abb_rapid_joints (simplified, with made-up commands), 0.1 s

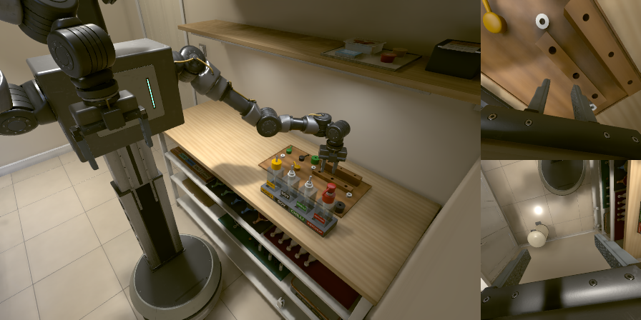R joints 153 13 -121 124 -42 43 -158, 375 -103 510, 0 0 -100, 0 100 0, 110. L joints 33 33 43 46 -50 -93 -57, 480 670 83, 0 0 -100, 82 57 0, 37. Torso joints 930. Base. Camera 878 -192 819, -60 51 -61, 66 75 -2
T_ROB_R: MoveAbsJ [152.7,13.2,-121.5,124.4,-42.5,42.6,-157.6], v10, fine, tool0;
T_ROB_R: g_MoveTo 110.0;
T_ROB_L: MoveAbsJ [33.5,33.1,42.5,46.0,-50.2,-92.7,-56.7], v10, fine, tool0;
T_ROB_L: g_MoveTo 36.8;
Set_torso [929.9];
Set_base [0.0,0.0,0.0];

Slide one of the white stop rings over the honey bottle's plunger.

T_ROB_R: MoveAbsJ [152.9,13.3,-121.3,124.6,-42.4,42.6,-157.3], v300, fine, tool0;
T_ROB_L: MoveAbsJ [33.3,33.0,43.0,46.5,-50.6,-93.0,-56.6], v300, fine, tool0;
Set_base [49.9,0.0,0.0];
